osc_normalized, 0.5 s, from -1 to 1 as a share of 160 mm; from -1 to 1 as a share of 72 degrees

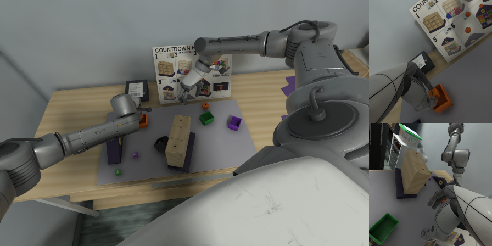R 576 -384 143, 0 0 -100, -3 100 0, 60, tips 12 12 134, 26 88 135, 7 89 135, -11 44 71. L 669 -140 78, 0 0 -100, -91 43 0, 8, tips 16 -33 134, 17 -66 135, 7 -48 67, -11 -46 60. Base. Head -33 55. Camera 117 -43 757, 47 -31 -82, -55 -84 0

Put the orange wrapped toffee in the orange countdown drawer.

[0.000, 0.000, 0.000, 0.000, 0.000, 0.000, -0.16, 0.000, 0.000, 0.000, 0.000, 0.000, 0.000, 0.000, 0.000, 0.000, 0.000, 0.000, 0.000, 0.005, 0.005, -0.096, 0.005, -0.001, 0.007, 0.80, 0.000, 0.071, 0.018, -0.010, -0.068, 0.018, 0.000, 0.000, 0.000, 0.000, 0.000, 0.000, 0.000, 0.000, 0.000, 0.000, 0.000]
